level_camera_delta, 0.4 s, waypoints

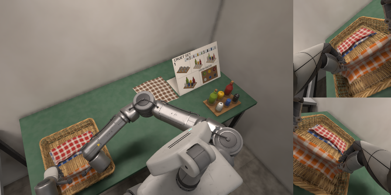R -293 1057 408, -1 100 2, -50 -3 86, 0, tips 17 42 135, 25 55 136, 6 55 135, -11 51 131. L -470 1057 307, -2 100 2, 49 2 -87, 0, tips 17 -43 135, 26 -58 136, 6 -57 136, -11 -51 132. Base. Camera 1165, -1 78 63, 100 1 0

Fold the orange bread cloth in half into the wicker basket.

R498505505499500500500t502518493i497489496m500495497r500500500 L498505505500500500500t502479492i497512495m500508496r500500500 B500500500
